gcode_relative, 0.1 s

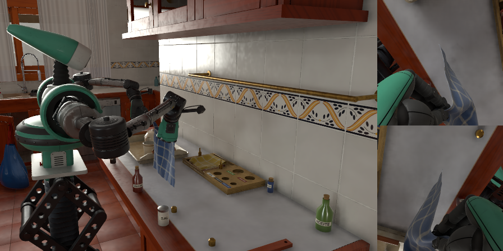R 392 -173 262, 24 93 -28, -19 -24 -95, 0, tips 13 44 124, 21 50 126, 4 48 126, -13 47 122, -28 49 109. L 391 51 268, 22 -93 -28, 18 -24 95, 0, tips 16 -47 123, 23 -54 127, 5 -45 124, -13 -47 122, -27 -49 109. Base. Camera -86 -1312 591, 43 87 -23, 90 -45 -1

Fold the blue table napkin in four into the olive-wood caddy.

T1 G91 G1 X-0.5 Y0.3 Z-8.2 A-0.3 B1.3 C0.0 S0.0
T2 G91 G1 X0.1 Y-0.6 Z-8.3 A0.5 B1.4 C0.0 S0.0
